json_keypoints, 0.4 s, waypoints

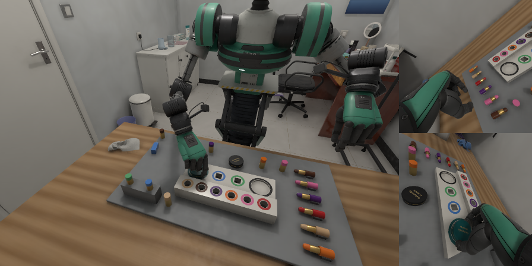R 523 -94 831, -1 1 -100, 64 77 0, 32, tips 15 14 124, 15 77 126, 6 45 63, -10 43 56, -22 41 51. L 440 285 977, -1 0 -100, -100 -1 1, 15, tips 15 -26 124, 15 -68 126, 6 -44 75, -10 -40 66, -22 -39 60. Base. Camera 928 51 1292, -77 -26 -59, -32 95 0
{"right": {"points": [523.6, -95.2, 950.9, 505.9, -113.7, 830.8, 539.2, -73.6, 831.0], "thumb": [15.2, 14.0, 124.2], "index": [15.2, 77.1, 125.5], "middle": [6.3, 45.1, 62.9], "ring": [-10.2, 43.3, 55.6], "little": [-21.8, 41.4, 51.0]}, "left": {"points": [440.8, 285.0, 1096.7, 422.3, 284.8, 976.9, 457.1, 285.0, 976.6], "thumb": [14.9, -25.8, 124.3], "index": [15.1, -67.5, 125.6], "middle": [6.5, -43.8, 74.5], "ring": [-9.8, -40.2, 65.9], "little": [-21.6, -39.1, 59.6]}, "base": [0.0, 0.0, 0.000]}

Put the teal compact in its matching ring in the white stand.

{"right": {"points": [524.7, -95.5, 949.5, 505.3, -114.5, 829.5, 540.1, -72.6, 829.6], "thumb": [15.2, 12.8, 124.2], "index": [15.4, 79.6, 125.6], "middle": [6.3, 45.2, 62.9], "ring": [-10.4, 43.6, 55.3], "little": [-21.4, 41.4, 51.0]}, "left": {"points": [440.7, 285.0, 1096.7, 422.4, 284.7, 976.9, 457.0, 285.0, 976.6], "thumb": [15.3, -26.2, 124.3], "index": [15.6, -67.5, 124.9], "middle": [6.4, -43.7, 74.8], "ring": [-9.8, -40.7, 65.8], "little": [-21.3, -39.7, 59.4]}, "base": [0.0, 0.1, 0.000]}
